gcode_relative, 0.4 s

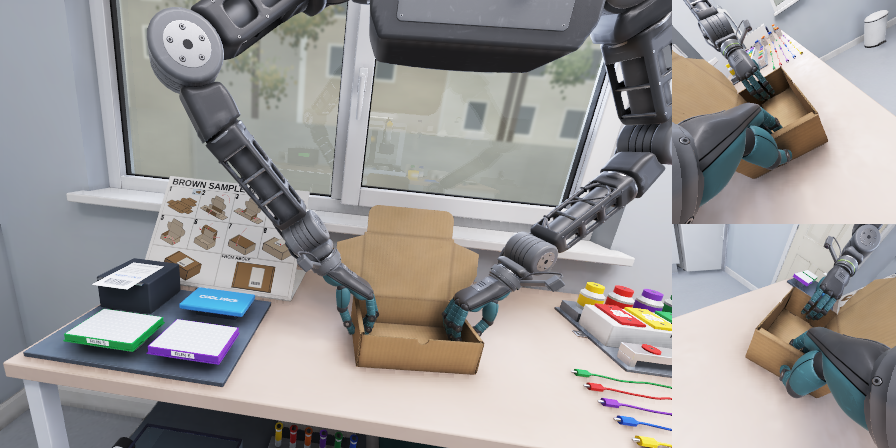R -33 -120 849, -10 -1 -99, -14 99 0, 4, tips 20 57 112, 25 76 125, 3 76 131, -15 76 123. L -65 132 858, -9 -4 -99, -15 99 -3, 11, tips 17 -47 123, 24 -72 127, 3 -74 129, -13 -75 121. Base. Camera -611 145 1230, 96 7 -27, 10 -99 9

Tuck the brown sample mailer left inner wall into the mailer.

T1 G91 G1 X0.0 Y0.0 Z0.0 A0.0 B0.0 C0.0 S0.0
T2 G91 G1 X0.1 Y1.6 Z-1.2 A3.0 B0.8 C0.3 S0.0
T2 M100 (ring) -1.3 -0.1 -0.5
